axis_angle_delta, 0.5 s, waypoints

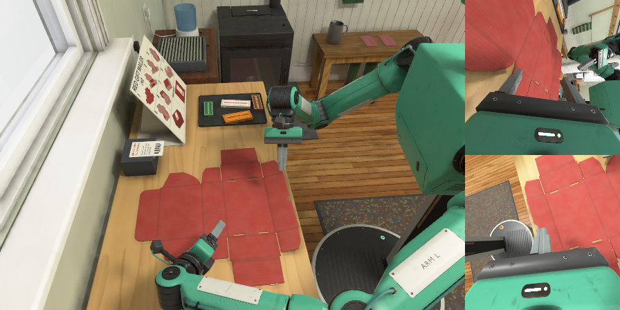R 505 1 127, -4 57 -82, 100 1 -4, 0. L 702 222 72, -27 -88 -39, -57 -18 80, 85. Base. Camera 604 674 836, 6 -71 -70, -100 -7 -1

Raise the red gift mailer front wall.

right position: 0.0 0.0 0.0; rotation: -0.95 -0.16 -0.27 0.1
left position: -0.5 -3.7 -0.7; rotation: -0.21 -0.86 0.46 0.5
base: 0.0 0.0 0.0
